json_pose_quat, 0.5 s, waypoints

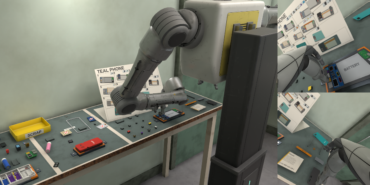R 370 -467 131, 0 0 -100, 100 -3 0, 104, tips 9 -10 133, 25 112 135, 7 113 135, -11 113 131. L 427 -86 31, 2 0 -100, -99 -10 -2, 6, tips 17 -35 122, 18 -68 123, 7 -47 79, -11 -44 70. Base. Camera -518 901 697, 69 -62 -37, -66 -75 2
{"right": {"position": [0.370, -0.467, 0.131], "rotation": [0.001, -0.718, -0.696, 0.001], "gripper": 0.104, "thumb": [0.009, -0.010, 0.133], "index": [0.025, 0.112, 0.135], "middle": [0.007, 0.113, 0.135], "ring": [-0.011, 0.113, 0.131]}, "left": {"position": [0.427, -0.086, 0.031], "rotation": [0.007, -0.740, 0.672, -0.010], "gripper": 0.006, "thumb": [0.017, -0.035, 0.122], "index": [0.018, -0.068, 0.123], "middle": [0.007, -0.047, 0.079], "ring": [-0.011, -0.044, 0.070]}, "base": [0.000, 0.000, 0.000]}

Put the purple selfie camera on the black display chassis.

{"right": {"position": [0.369, -0.467, 0.131]}, "left": {"position": [0.427, -0.076, 0.053], "rotation": [-0.001, -0.740, 0.672, -0.001], "gripper": 0.004, "thumb": [0.017, -0.037, 0.122], "index": [0.018, -0.066, 0.123], "middle": [0.007, -0.047, 0.080], "ring": [-0.011, -0.044, 0.072]}}
